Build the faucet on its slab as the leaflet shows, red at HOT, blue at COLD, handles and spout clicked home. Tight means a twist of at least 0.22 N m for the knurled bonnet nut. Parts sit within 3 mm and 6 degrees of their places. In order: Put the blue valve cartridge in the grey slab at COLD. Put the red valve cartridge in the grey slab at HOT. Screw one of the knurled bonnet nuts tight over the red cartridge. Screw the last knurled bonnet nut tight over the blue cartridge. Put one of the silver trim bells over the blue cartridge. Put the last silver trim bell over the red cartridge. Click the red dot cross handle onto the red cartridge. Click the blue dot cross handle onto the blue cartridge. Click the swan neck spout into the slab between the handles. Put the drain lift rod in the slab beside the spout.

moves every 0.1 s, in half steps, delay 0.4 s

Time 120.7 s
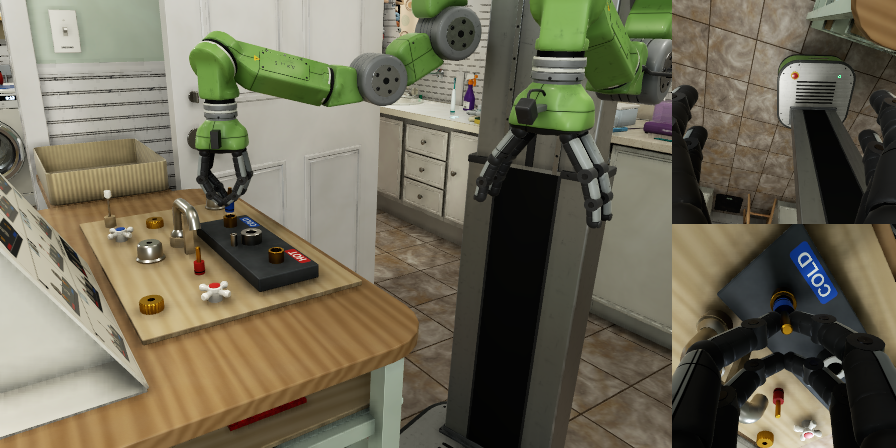C520 R449577498500600500600500495002t518493646i518510647m482505645r482494645e521524524 L567553418500600500426500567126t518574647i518426647m482426647r482574647e617516470

R502508501
R502506501
R502508501
R502508501
R502506501
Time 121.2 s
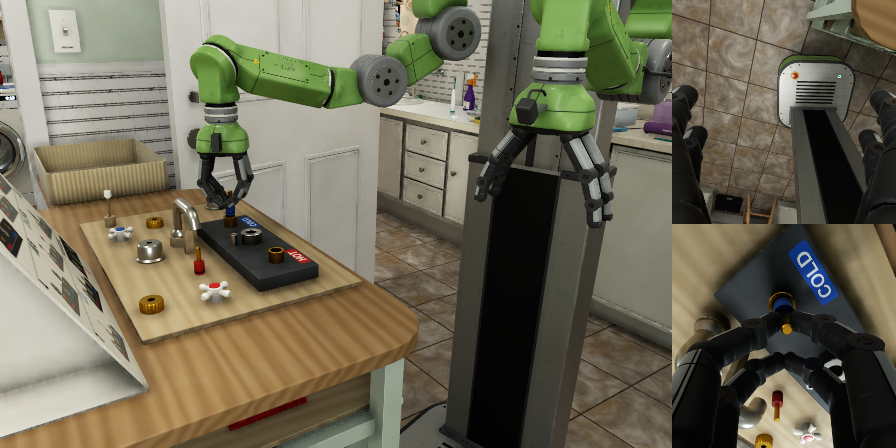C520 R449579498500600500600500495002t518493646i518510647m482505645r482494645e521525524 L567553418500600500426500567126t518574647i518426647m482426647r482574647e617516471

hold
hold
hold
R501514503
R501524503
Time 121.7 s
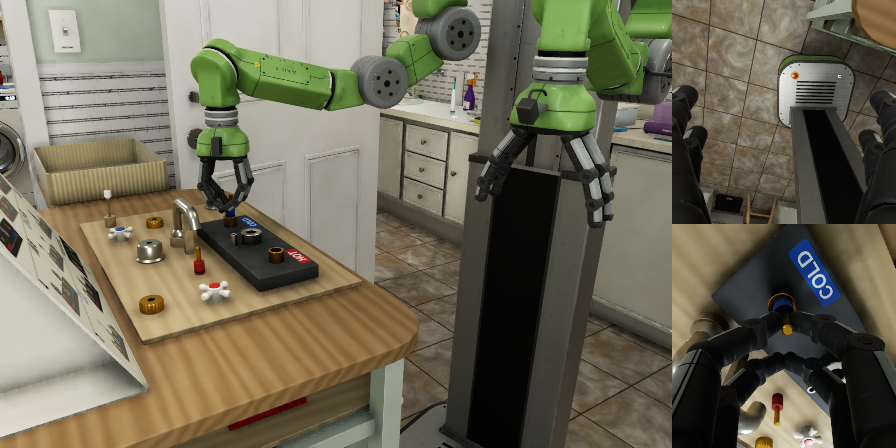C520 R449581498500600500600500495002t518493646i518510646m482505645r482494645e521526524 L568553418500600500426500567126t518574647i518426647m482426647r482574647e617516471

R502530501
R504534501
R503538503
R503540503
R503536503
R504530501
